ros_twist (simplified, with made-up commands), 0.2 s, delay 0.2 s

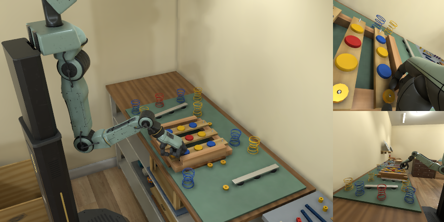R 425 -256 62, 0 0 -100, 78 -62 0, 20, tips 20 28 130, 24 83 131, 8 53 80, -13 50 72. Camera -312 -1288 1112, 48 71 -52, 83 -56 -1

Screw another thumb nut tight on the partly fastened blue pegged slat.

twist: {linear: {x: 0.065, y: -0.045, z: 0.088}, angular: {x: 0.00, y: 0.00, z: 0.22}}
gripper: {position: 0.028}
thumb: {thumb_x: 0.000, thumb_y: -0.013, thumb_z: 0.002}
index: {index_x: -0.004, index_y: 0.015, index_z: -0.001}
middle: {middle_x: 0.000, middle_y: -0.003, middle_z: 0.006}
ring: {ring_x: 0.000, ring_y: -0.002, ring_z: 0.007}
